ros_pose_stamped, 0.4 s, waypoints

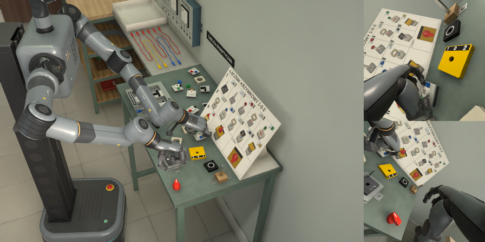R 541 -402 142, 17 -31 -93, 97 22 10, 39, tips 17 8 116, 27 84 117, 6 44 75, -13 40 67. L 658 -108 21, 18 37 -91, -97 23 -10, 19, tips 17 -22 107, 26 -71 109, 6 -44 75, -13 -40 66. Camera 538 -1415 1292, 2 74 -67, 100 -4 -1
right_pose: {position: {x: 0.5414, y: -0.4023, z: 0.1424}, orientation: {x: 0.621, y: 0.763, z: -0.070, w: 0.166}}
right_gripper: {position: 0.0391}
right_thumb: {thumb_x: 0.0170, thumb_y: 0.0084, thumb_z: 0.1158}
right_index: {index_x: 0.0272, index_y: 0.0843, index_z: 0.1171}
right_middle: {middle_x: 0.0056, middle_y: 0.0437, middle_z: 0.0746}
right_ring: {ring_x: -0.0131, ring_y: 0.0403, ring_z: 0.0666}
left_pose: {position: {x: 0.6581, y: -0.1076, z: 0.0207}, orientation: {x: -0.612, y: 0.762, z: 0.090, w: 0.190}}
left_gripper: {position: 0.0187}
left_thumb: {thumb_x: 0.0174, thumb_y: -0.0221, thumb_z: 0.1074}
left_index: {index_x: 0.0261, index_y: -0.0708, index_z: 0.1092}
left_middle: {middle_x: 0.0056, middle_y: -0.0438, middle_z: 0.0748}
left_ring: {ring_x: -0.0131, ring_y: -0.0403, ring_z: 0.0663}

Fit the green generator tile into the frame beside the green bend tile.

right_pose: {position: {x: 0.5413, y: -0.4025, z: 0.1424}, orientation: {x: 0.621, y: 0.763, z: -0.071, w: 0.166}}
right_gripper: {position: 0.0387}
right_thumb: {thumb_x: 0.0171, thumb_y: 0.0084, thumb_z: 0.1158}
right_index: {index_x: 0.0270, index_y: 0.0842, index_z: 0.1171}
right_middle: {middle_x: 0.0056, middle_y: 0.0441, middle_z: 0.0739}
right_ring: {ring_x: -0.0133, ring_y: 0.0403, ring_z: 0.0662}
left_pose: {position: {x: 0.6581, y: -0.1084, z: 0.0172}, orientation: {x: -0.612, y: 0.762, z: 0.090, w: 0.190}}
left_gripper: {position: 0.0184}
left_thumb: {thumb_x: 0.0173, thumb_y: -0.0230, thumb_z: 0.1078}
left_index: {index_x: 0.0265, index_y: -0.0693, index_z: 0.1091}
left_middle: {middle_x: 0.0056, middle_y: -0.0439, middle_z: 0.0747}
left_ring: {ring_x: -0.0132, ring_y: -0.0403, ring_z: 0.0664}
